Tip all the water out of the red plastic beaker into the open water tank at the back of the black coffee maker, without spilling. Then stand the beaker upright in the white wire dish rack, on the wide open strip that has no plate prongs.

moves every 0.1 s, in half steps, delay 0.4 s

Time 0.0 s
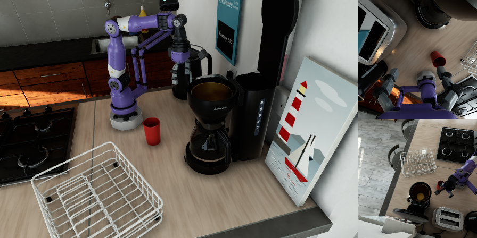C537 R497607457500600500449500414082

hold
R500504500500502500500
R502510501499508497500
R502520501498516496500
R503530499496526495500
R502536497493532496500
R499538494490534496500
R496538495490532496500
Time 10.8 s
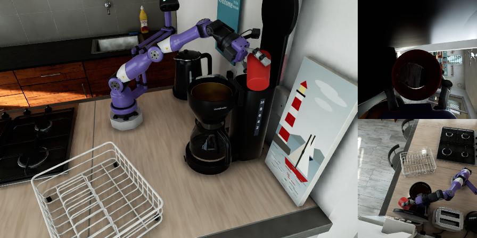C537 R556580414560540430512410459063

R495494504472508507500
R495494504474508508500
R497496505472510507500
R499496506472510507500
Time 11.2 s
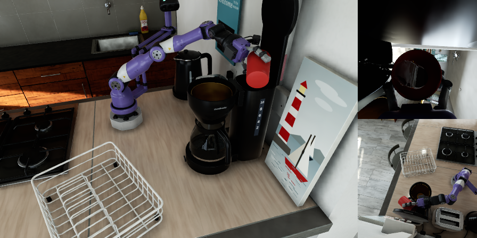C537 R556579414554529421518404477063

R498496503472508507500
R498494503472506507500
R499494506472508507500
R499494509474508505500
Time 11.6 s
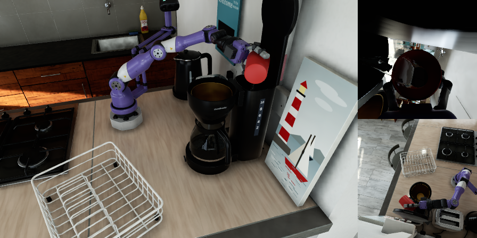C537 R555578415547514413522403496063

R499496506479504504500
R500498504486502503500
hold
hold
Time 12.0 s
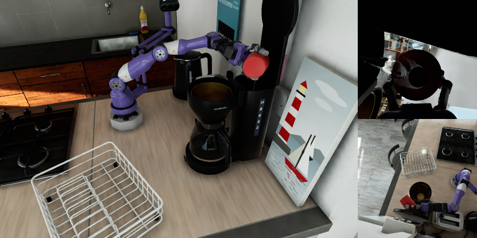C537 R554576416542497409528405516063

hold
hold
hold
hold
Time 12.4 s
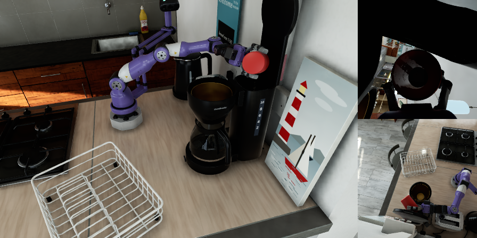C537 R554576417539487409530408526063

hold
R499500497503500495500
R498500496506500490500
R496500495513500482500
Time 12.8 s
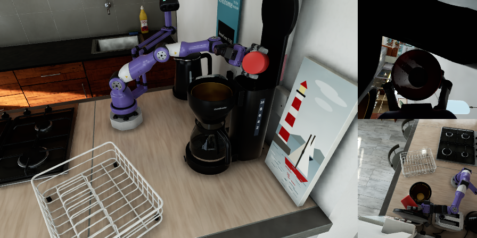C537 R554576417539488409530408525063

R494502494519500477500
R490502489521500473500
R487500487521500470500
R481500486522504469500
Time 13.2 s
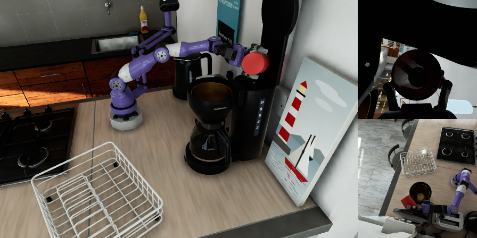C537 R554576416539488409526406523063

R475500483522506471500
R468498476522508471500
R462496470522512471500
R455494463519514472500
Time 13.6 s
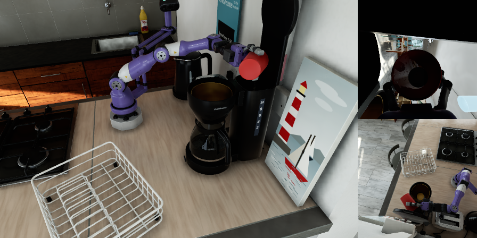C537 R552576414537495407507401508063

R446494455518516474500
R439496451518518474500
R434498448517520473500
R429502447516522474500
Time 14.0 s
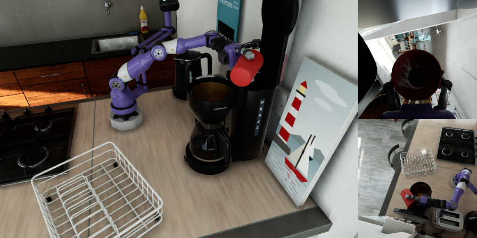C537 R545576409531503405484402491063

R427506446516524474500
R426510445513524475500
R425514447513524475500
R425520450513524475500
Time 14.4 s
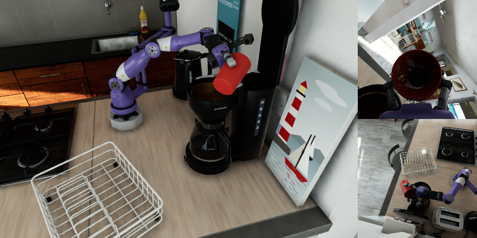C537 R534575400521510403464408482063

R426526452513524475500
R430534457513524475500
R435540460511526474500
R437544461511526474500
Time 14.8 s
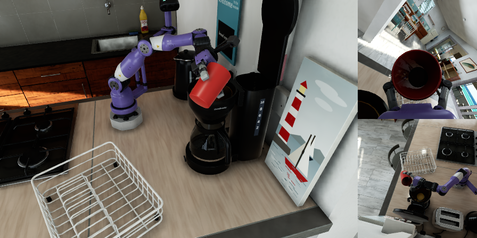C537 R516577386505520402441421481063

R436548463511524474500
R438550467510524476500
R439552470508526475500
R441554471510526473500
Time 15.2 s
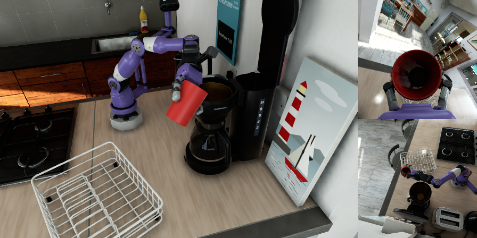C537 R500584376492529405424437487063

R440556472510524473500
R439556477508524475500
R438556478508526475500
R439556481510526473500
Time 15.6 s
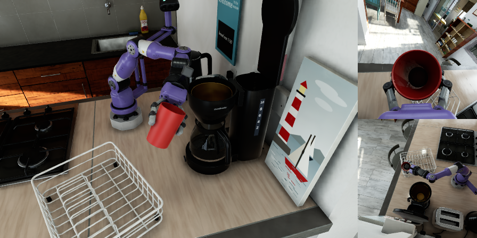C537 R486595368481539410411454499063

R439556484508526475500
R439558484508526475500
R440558487508524475500
R447550491507522476500
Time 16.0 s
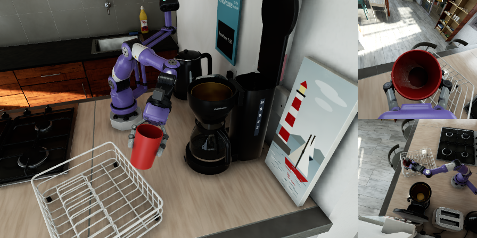C537 R472608362473550418405472514063

R455542493505520480500
R469530497504514486500
R482518498502508492500
R491506499
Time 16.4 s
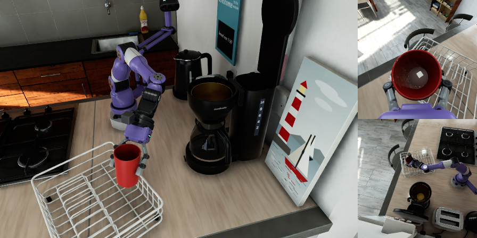C537 R461619358469560426405488530063

hold
hold
hold
R500518500
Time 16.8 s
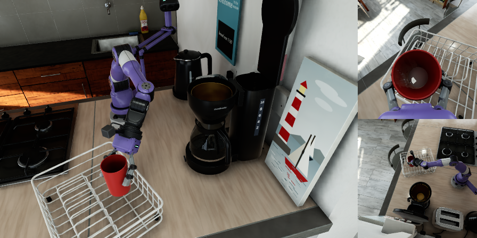C537 R452628357468567433409500542063

R500538500
R500556500
R502570501
R502570501
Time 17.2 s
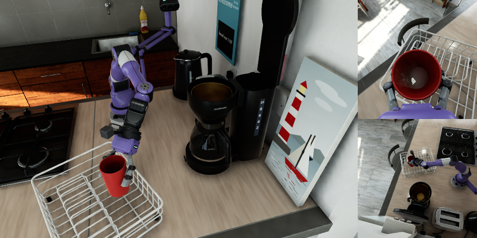C537 R451628357468567433409500542063

R500562500
R500550500501500498500
R500536500
R500522500
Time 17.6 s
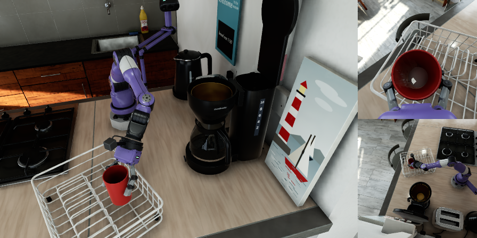C537 R451638357468567433409500542063

R501514503
hold
hold
hold
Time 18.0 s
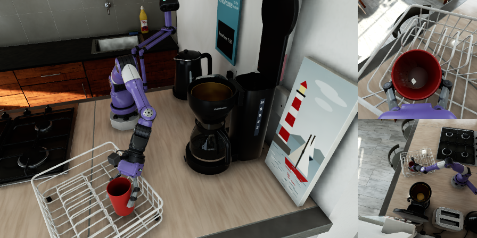C537 R451652357468567433410500543063

R500502500500500500519
hold
hold
hold
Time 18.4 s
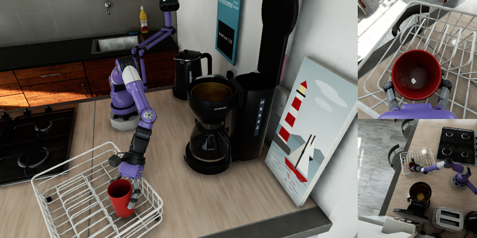C537 R451653357468567433410500543063

hold
hold
hold
hold
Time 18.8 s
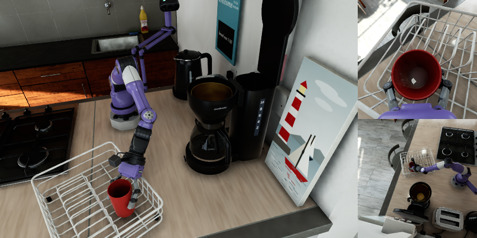C537 R451653357468567433410500543064

R502496504
R506490509
R512476522
R518460539
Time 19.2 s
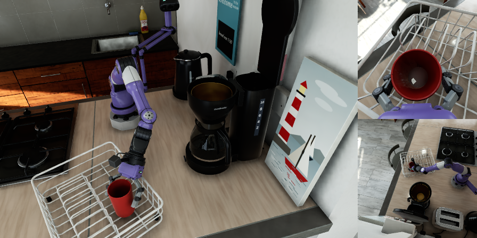C537 R451653357468567433410500543082

R522450551
R526444558
R522450551
R516464535
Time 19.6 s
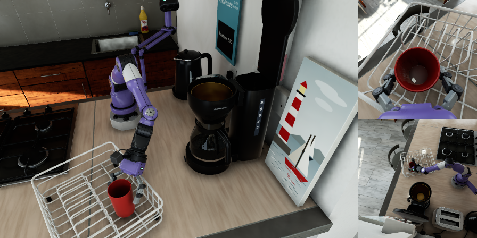C537 R453651360469567433409500542082

R509480520
hold
hold
hold
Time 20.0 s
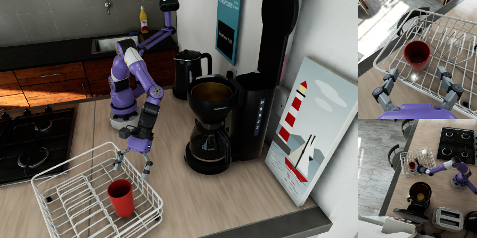C537 R458639371469567433409500542082

hold
hold
hold
hold
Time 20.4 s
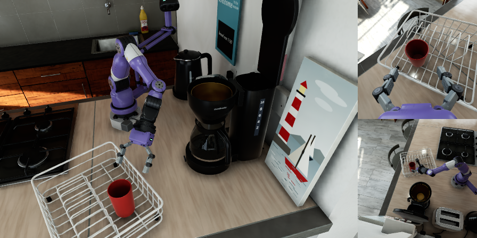C537 R459637374468567433409500542082

hold
hold
hold
hold
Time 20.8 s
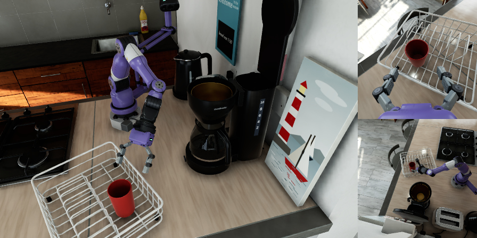C537 R459637374468567433410500543082

hold
hold
hold
hold
